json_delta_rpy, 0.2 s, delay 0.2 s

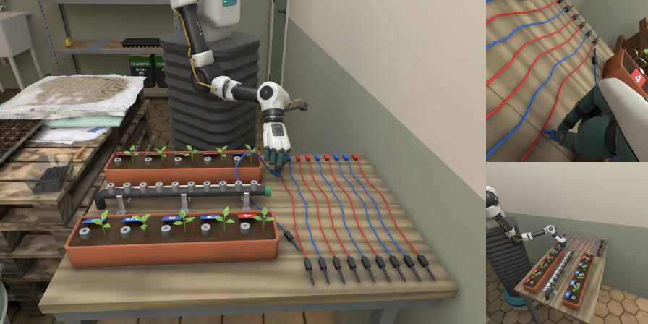R 489 -311 39, -2 -8 -100, 73 -68 4, 0, tips 15 43 124, 17 51 125, 6 43 72, -10 40 63, -21 40 57. Base. Camera 881 -1055 586, -49 69 -53, 81 58 1

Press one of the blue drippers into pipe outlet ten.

{"arm": {"position": {"x": 2.3, "y": 1.8, "z": 6.3}, "thumb": {"thumb_x": 0.1, "thumb_y": 1.4, "thumb_z": -1.0}, "index": {"index_x": 0.8, "index_y": -2.5, "index_z": -1.4}, "middle": {"middle_x": 0.0, "middle_y": 0.1, "middle_z": -2.6}, "ring": {"ring_x": 0.1, "ring_y": 0.8, "ring_z": -1.4}, "little": {"little_x": -0.5, "little_y": 1.4, "little_z": -1.6}}}
